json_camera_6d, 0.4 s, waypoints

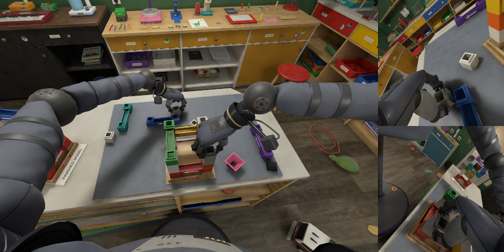R 62 82 487, 0 60 80, -98 16 -12, 31, tips 15 22 124, 24 68 125, 6 67 125, -10 42 56, -22 42 51. L -62 -80 772, 0 60 80, -94 27 -20, 30, tips 15 -23 124, 24 -68 125, 7 -69 125, -10 -40 60, -21 -40 55. Base. Head 4 53. Camera 608, 0 -60 -80
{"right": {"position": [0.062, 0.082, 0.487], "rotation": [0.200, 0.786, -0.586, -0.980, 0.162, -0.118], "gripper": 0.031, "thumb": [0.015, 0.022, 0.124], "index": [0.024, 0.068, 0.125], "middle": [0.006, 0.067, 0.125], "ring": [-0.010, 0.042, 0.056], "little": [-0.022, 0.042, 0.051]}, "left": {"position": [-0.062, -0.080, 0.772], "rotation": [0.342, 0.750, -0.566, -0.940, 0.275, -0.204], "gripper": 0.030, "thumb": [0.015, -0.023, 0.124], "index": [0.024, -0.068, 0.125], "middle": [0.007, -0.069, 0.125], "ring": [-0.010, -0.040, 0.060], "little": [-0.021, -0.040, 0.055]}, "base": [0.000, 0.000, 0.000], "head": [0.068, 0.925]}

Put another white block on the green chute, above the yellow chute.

{"right": {"position": [0.063, 0.082, 0.486], "rotation": [0.201, 0.784, -0.587, -0.980, 0.163, -0.117], "gripper": 0.038, "thumb": [0.015, 0.017, 0.125], "index": [0.024, 0.073, 0.125], "middle": [0.006, 0.072, 0.126], "ring": [-0.010, 0.041, 0.056], "little": [-0.021, 0.041, 0.051]}, "left": {"position": [-0.062, -0.125, 0.696], "rotation": [0.334, 0.753, -0.567, -0.943, 0.269, -0.198], "gripper": 0.016, "thumb": [0.017, -0.046, 0.118], "index": [0.023, -0.057, 0.122], "middle": [0.006, -0.057, 0.121], "ring": [-0.010, -0.041, 0.057], "little": [-0.021, -0.041, 0.053]}, "base": [0.000, 0.000, 0.000], "head": [0.065, 0.925]}
